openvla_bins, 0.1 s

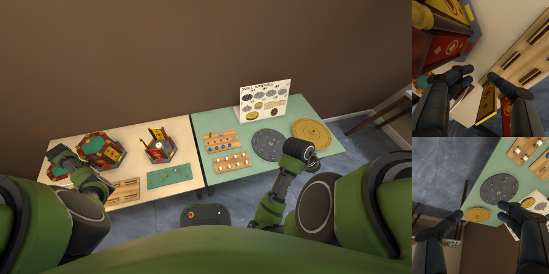R 437 122 694, 28 17 94, -75 -58 33, 61, tips 0 -40 145, 12 38 147, -12 38 147. L -666 209 876, -13 36 92, 69 70 -18, 24, tips 0 21 146, 12 -20 146, -12 -20 147. Base. Head -3 60. Camera 1823, 0 -50 -87

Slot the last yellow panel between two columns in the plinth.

128 128 128 128 128 128 124 128 128 128 128 128 128 128 128 128 118 128 118 128 136 140 49 128 128 128 128 128 128 128 128 128 128 128 128 128 128
